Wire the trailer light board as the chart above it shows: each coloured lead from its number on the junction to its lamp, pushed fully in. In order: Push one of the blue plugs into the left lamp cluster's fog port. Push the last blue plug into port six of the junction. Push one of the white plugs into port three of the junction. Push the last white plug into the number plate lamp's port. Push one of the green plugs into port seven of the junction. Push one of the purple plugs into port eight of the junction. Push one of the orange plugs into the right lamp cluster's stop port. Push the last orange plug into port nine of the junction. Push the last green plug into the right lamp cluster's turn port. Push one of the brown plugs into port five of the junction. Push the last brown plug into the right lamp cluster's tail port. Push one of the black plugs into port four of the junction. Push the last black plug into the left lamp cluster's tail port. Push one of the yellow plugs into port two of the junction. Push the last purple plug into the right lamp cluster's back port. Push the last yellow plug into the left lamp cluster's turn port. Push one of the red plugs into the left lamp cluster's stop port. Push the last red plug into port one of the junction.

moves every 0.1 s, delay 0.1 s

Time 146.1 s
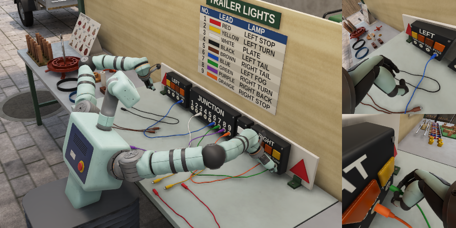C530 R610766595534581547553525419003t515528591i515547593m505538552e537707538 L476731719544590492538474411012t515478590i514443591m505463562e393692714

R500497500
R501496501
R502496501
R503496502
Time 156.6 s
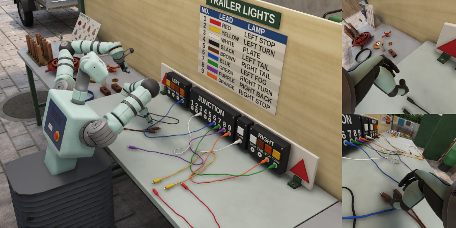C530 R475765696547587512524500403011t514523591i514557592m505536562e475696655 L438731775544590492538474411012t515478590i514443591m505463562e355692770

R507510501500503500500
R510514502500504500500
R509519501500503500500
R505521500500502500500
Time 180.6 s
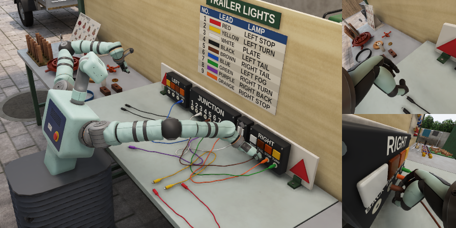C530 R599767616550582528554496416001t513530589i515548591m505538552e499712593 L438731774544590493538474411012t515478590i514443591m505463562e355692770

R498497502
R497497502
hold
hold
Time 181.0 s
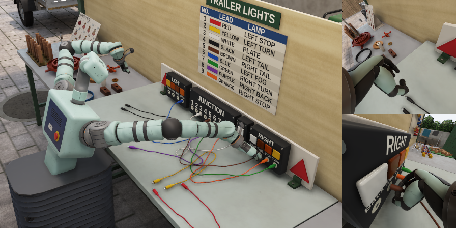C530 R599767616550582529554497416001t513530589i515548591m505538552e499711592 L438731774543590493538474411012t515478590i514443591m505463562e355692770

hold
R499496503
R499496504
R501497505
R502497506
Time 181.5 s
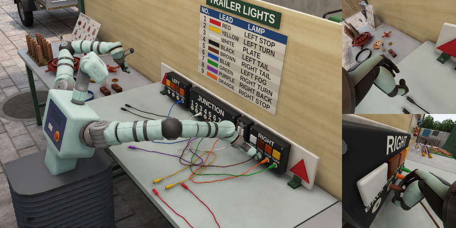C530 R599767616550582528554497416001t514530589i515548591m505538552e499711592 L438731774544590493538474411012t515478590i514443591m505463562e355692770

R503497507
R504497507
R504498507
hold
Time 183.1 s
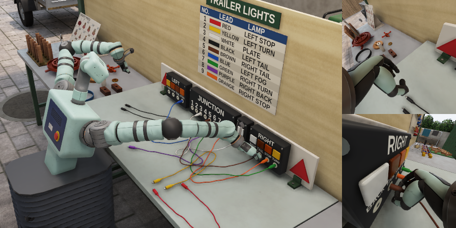C530 R599767616550582528554497416001t514529590i516548591m505538552e499711592 L438731775544590493538474411012t515478590i514443591m505463562e354692770

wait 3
Rt501516490i503484490
Rt500508496i501492496
Rt500499500i500499500
Ri500501500
Rt500499500i500501500
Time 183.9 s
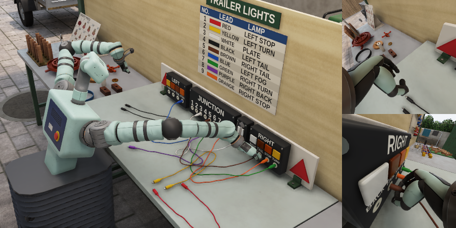C530 R599767616549582528554497416002t514529590i515549591m505538552e499711592 L438731774544590493538474411012t515478590i514443591m505463562e354692770

Rt500499499i500502499
Rt500497500i500503499
Rt500495500i499505500m500499504
Ri499505500m500499505
Rt500498501i499503501m500500505
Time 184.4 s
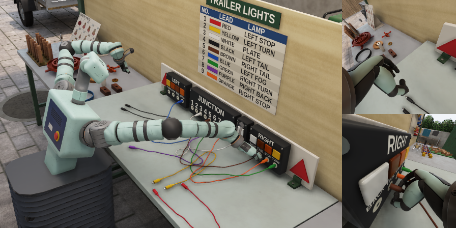C530 R599767616550582528554497416008t514525590i515553591m505538553e499712592 L438731775544590492538474411012t515478590i514443591m505463562e354692770

Rm500500503
R499496501m500498505
R499493502m500499506
R497486501500498500500m500500506
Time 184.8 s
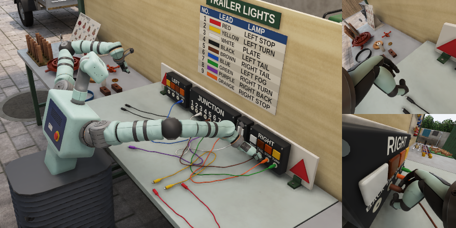C530 R599766616550582528554497416011t514523591i514556592m505536558e499711592 L438731775544590492538474411012t515478590i514443591m505463562e354692770

R494478498500496500500m500501502
R484474497500491500500
R472474501500486501500
R463481510500484501500
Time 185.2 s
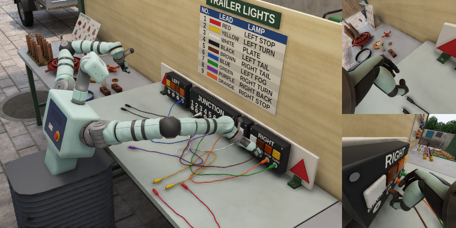C530 R596759616547582532560497420011t514523591i514556592m505536563e496706586 L438731775544590492538474411012t515478590i514443591m505463562e354692770

R459489523500484501500
R457494531500486501500
R457497534499487501500
R458498535499487501500
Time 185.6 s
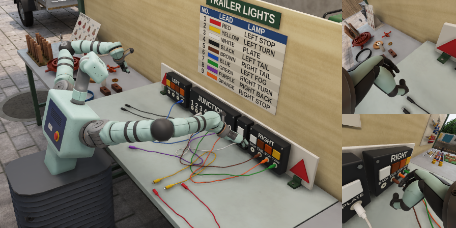C530 R581754623539583540575497434011t514523591i514556592m505536563e490701573 L438731774544590493538474411012t515478590i514443591m505463562e355692770

R458497534500487501500
R457497534500487502500e498494501
R458498534500487502500e499493504
R458498534500487501500e501494507
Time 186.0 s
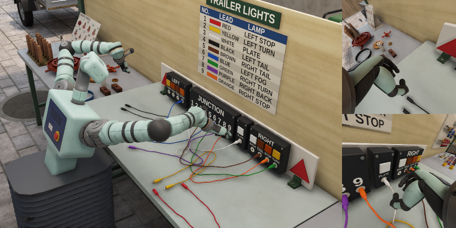C530 R563753639530583546586497449011t514523591i514556592m505536563e487699570 L438731775543590492538474411012t515478590i514443591m505463562e355692770

R458498534500487501500
R458498534500487501500
R458499535499487501500
R458499535499487501500
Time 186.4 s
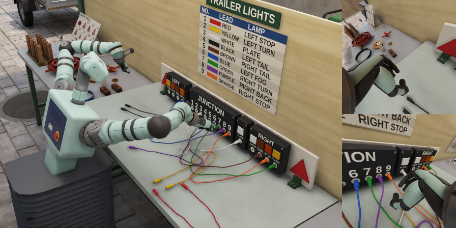C530 R544753654520584551594497467011t514523591i514556592m505536563e488697573 L438731775544590492538474411012t515478590i514443591m505463562e355692770

R458499534500487501500
R458498534500488501500e505491523
R459498534500488501500e505490527
R459498534500487501500e505493528
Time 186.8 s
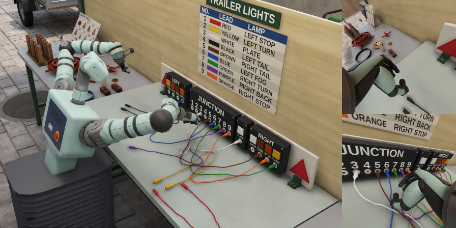C530 R524753672509585553599498488011t514523591i514556592m505536563e490694581 L438731775543590493538474411012t515478590i514443591m505463562e355692770

R459499533499487501500e504493530
R459499533499487500500
R459498534500487500500
R459499534500488501500
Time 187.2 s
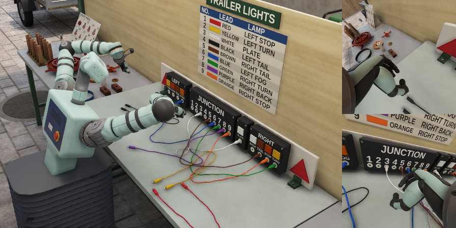C530 R505753688498586552600498507011t514523591i514556592m505536563e491690594 L438731775544590492538474411012t515478590i514443591m505463562e355692770

R459499533500488501500
R459500533500487500500
R459501534500487500500e496498539
R460503534500487500500e494500540
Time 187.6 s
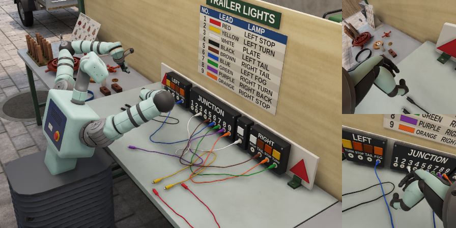C530 R487753703488586550597499526011t514523591i514556592m505536563e491688610 L438731775544590492538474411012t515478590i514443591m505463562e355692770

R460505533500488500500e492503541
R460507532500488500500
R461508532500488500500
R461510533500488500500
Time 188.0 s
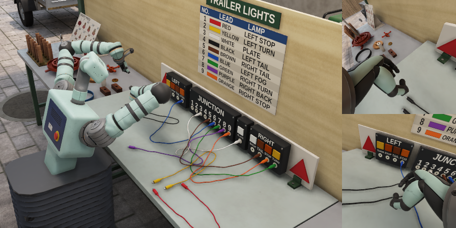C530 R471756717480586546591499541011t514523591i514556592m505536563e488688628 L438731775544590492538474411012t515478590i514443591m505463562e355692770

R461511532500488500500
R461511532500487500500
R463512531500487500500
R467513528500488500500
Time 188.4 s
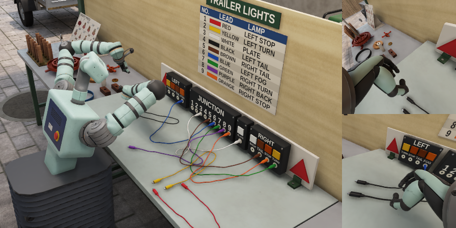C530 R451762734471587540580499560011t514523591i514556592m505536563e482694645 L438731775544590492538474411012t515478590i514443591m505463562e355692770

R472515524500488500500
R479516517500488500500
R487516511501489500500
R493513506501492500500
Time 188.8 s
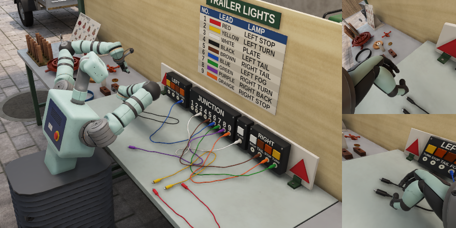C530 R439768744465588533569500572011t514523591i514556592m505536563e476701656 L438731775544590492538474411012t515478590i514443591m505463562e355692770

R496508502500495500500
R498503500
hold
hold
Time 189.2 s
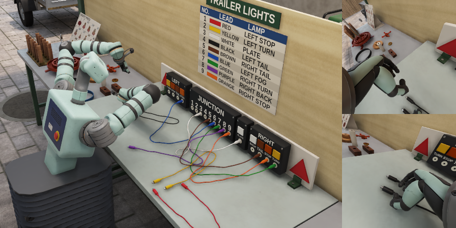C530 R435773747462588529561500579011t514523591i514556592m505536563e476705658 L438731775544590492538474411012t515478590i514443591m505463562e355692770

hold
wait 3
R501499498
hold
hold
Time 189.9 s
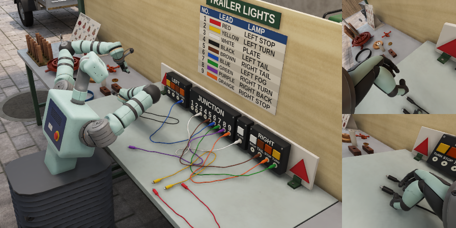C530 R436774747462588529561500579011t514523591i514556592m505536563e476706658 L438731775544590492538474411012t515478590i514443591m505463562e355692770

R499499499
R495504502501499500500
R491509505501498500500
R491512505
R492511504500499500500
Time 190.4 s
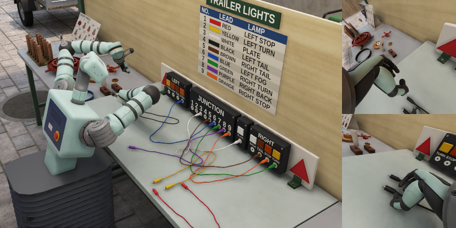C530 R434776748461587529560500580011t514523591i514556592m505536563e475708660 L438731775544590492538474411012t515478590i514443591m505463562e355692770

R496507502
R498504499
hold
Rt500499500
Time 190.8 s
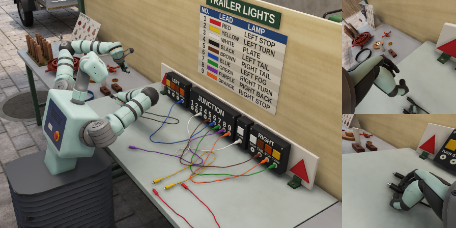C530 R432780750461587529559500581010t514523590i514556592m505536562e474711662 L438731775544590492538474411012t515478590i514443591m505463562e355692770

Ri500501500
hold
hold
hold
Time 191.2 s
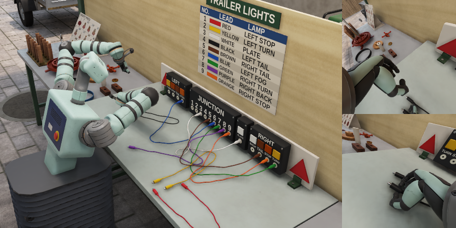C530 R432780750461587529559500581010t515523590i515556591m505536562e474711662 L438731775544590492538474411012t515478590i514443591m505463562e355692770

Rt500501501i500498501
Rt500504501i500496501
hold
Ri500495500
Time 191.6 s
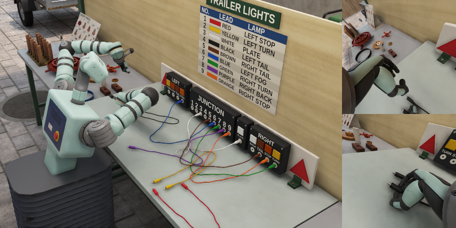C530 R432780750461587529559500581008t515525590i515554591m505536562e474711662 L438731775544590492538474411012t515478590i514443591m505463562e355692770

Rt499503500i500495500
hold
Rt499500499i500498499
Rt500507496i502492495m500500498
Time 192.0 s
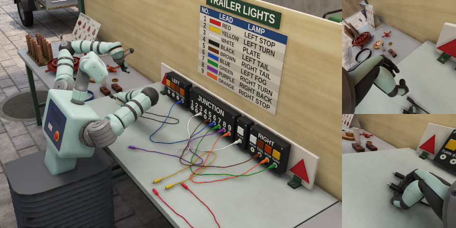C530 R432780750461587529559500581004t515527591i515550592m505536562e474711662 L438731775544590492538474411012t515478590i514443591m505463562e355692770

Rt501514492i503486491m500500497
Rt501516491i503485490
Rt501516492i503485492m500500497
Rt502516492
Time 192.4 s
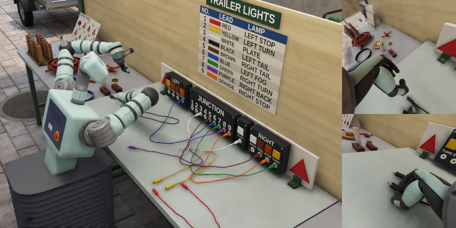C530 R432780750461587529559500581001t516528589i516548590m506537559e474711662 L438731775544590492538474411012t515478590i514443591m505463562e355692770

Rm500500497
Ri503485491
hold
R500499499t501516491m500500498
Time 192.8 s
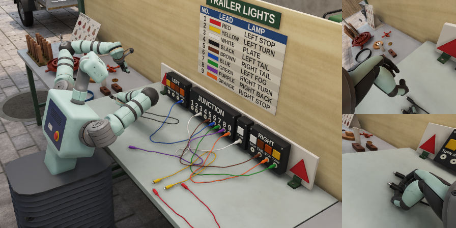C530 R432780750461587529559500581001t516528589i516547590m506537556e474711662 L438731775544590492538474411012t515478590i514443591m505463562e355692770

R500493499500502500500
R500485498501506500500
R504474495501511500500t501512494i502488493m500501498
R511466491501515499500t501508497i501492496
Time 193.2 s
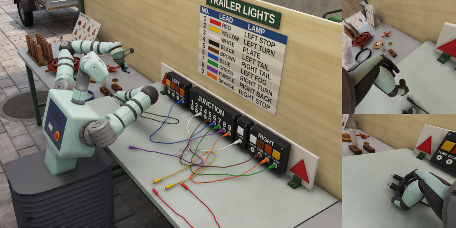C530 R432776750463587532564499577001t515529589i516548591m506537555e473709662 L438731775544590492538474411012t515478590i514443591m505463562e355692770

R520466484501517499500t501507497e499469488
R528468480502519499500t502509496i502491495m500501499e503471483
R534471477502519499500t502512494i503489493
R537475475501519498500t502514493i502487492
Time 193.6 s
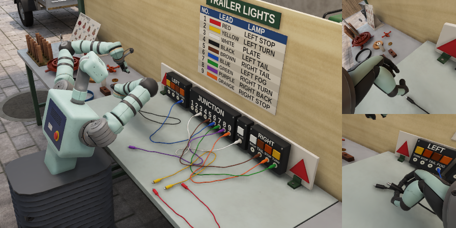C530 R441763744472587541580497560002t515528590i516548591m506538553e473696656 L438731775544590492538474411012t515478590i514443591m505463562e355692770

R539480475500519498500t502515492i502486491
R538483475500519498500t502517491i503485490
R538488475501520498500
R538493475501520498500t503517491i504483490
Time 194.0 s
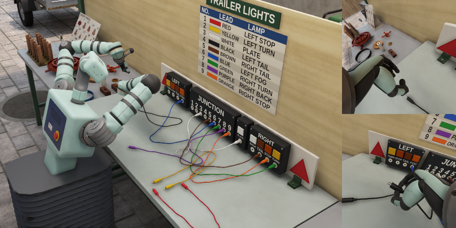C530 R460754733490586549595494531002t515529589i516548591m506538553e476687647 L438731775544590492538474411012t515478590i514443591m505463562e355691770

R538496475500519498500t502517491i503483489
R538498476500519498500
R538499476500520498500
R539499475500520498500
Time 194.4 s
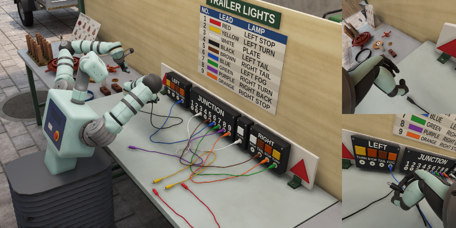C530 R477753722506586551600491502002t515529589i516548591m506538553e478684640 L438731775544590492538474411012t515478590i514443591m505463562e355691770

R538499475500519498500
R538500476500519498500
R538501476500519498500
R538502476499519498500
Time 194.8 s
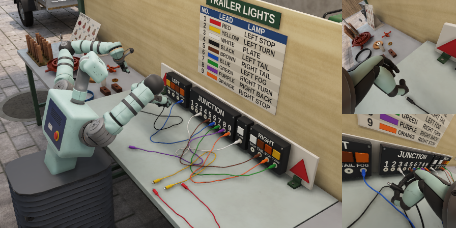C530 R495753712523585547596489473002t515529589i516548591m506538553e480683636 L438731775544590492538474411012t515478590i514443591m505463562e355691770

R538504477499519498500
R538505477500520497500
R537508476500519497500
R537510477499519498500
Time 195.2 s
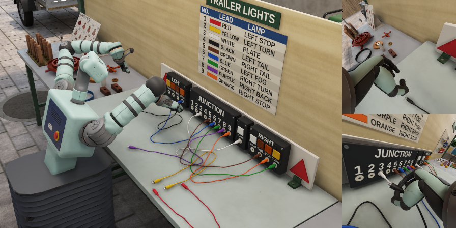C530 R512756701538584538583486447002t515529589i516548591m506538553e482684634 L438731775544590492538474411012t515478590i514443591m505463562e355691770

R537511481499519498500
R535513486499518498500
R528514495499515498500
R522514503499512499500
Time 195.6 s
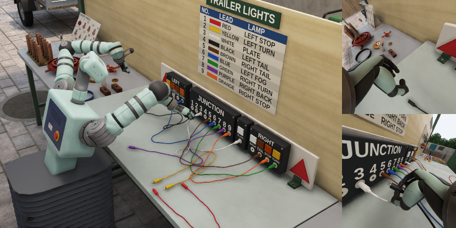C530 R529762694549584524565484426002t515529589i516548591m506538553e485690637 L438731775544590492538474411012t515478590i514443591m505463562e354692770

R517513507500509499500
R514511508500507499500
R512506508500504499500
R511502507
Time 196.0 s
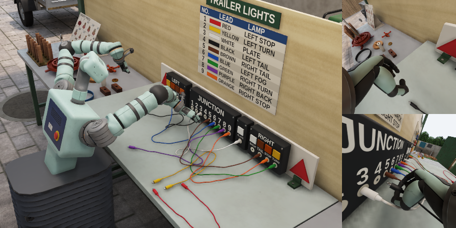C530 R537768697552584516554482418002t515529589i516548591m506538553e485700645 L438731775544590492538474411012t515478590i514443591m505463562e354692770

R507500504
R504499501i503484490
R502498500t501512494i502488493
Rt501508497i502491496m500500499
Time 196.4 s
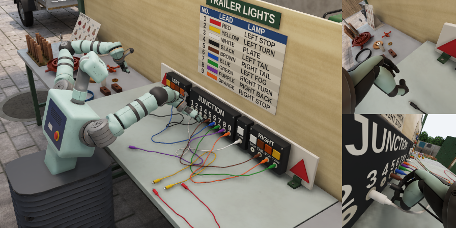C530 R540768699552584516554482418002t515529589i516548591m506538553e485703648 L438731775544590492538474411012t515478590i514443591m505463562e354691770

hold
R499499499i501491495
Rm500500501
R499499499500501500500
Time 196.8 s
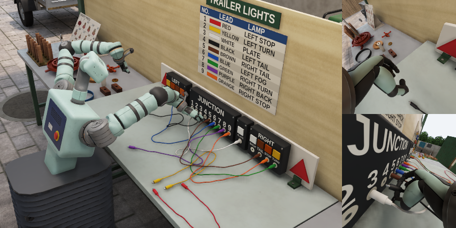C530 R540768699552584516554482418002t514529590i518548592m506538552e484703648 L438731775544590492538474411012t515478590i514443591m505463562e354691770

hold
R500498498
hold
hold
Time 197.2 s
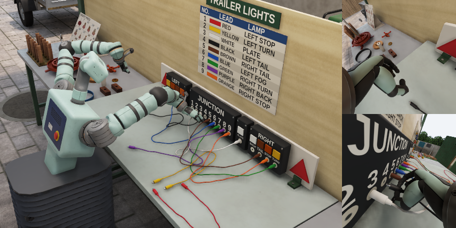C530 R540768699552584516553482417002t514528590i517548592m506538553e484704648 L438731775544590492538474411012t515478590i514443591m505463562e354692770

R501498499
R503497498
R504497498
R505498499
